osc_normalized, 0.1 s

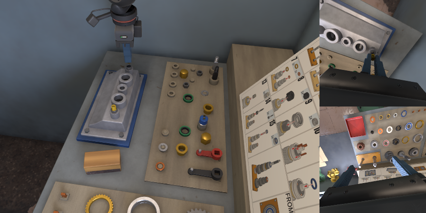R 633 -105 400, 0 0 -100, 0 100 0, 110. L 587 717 123, 0 0 -100, -9 100 0, 11. Base. Camera 710 112 601, -2 65 -76, 100 6 2

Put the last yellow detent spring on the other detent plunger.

[0.000, 0.000, 0.000, 0.000, 0.000, 0.000, -1.00, -0.003, -0.005, -0.040, 0.000, 0.000, 0.000, 0.85, 0.000, 0.000, 0.000]
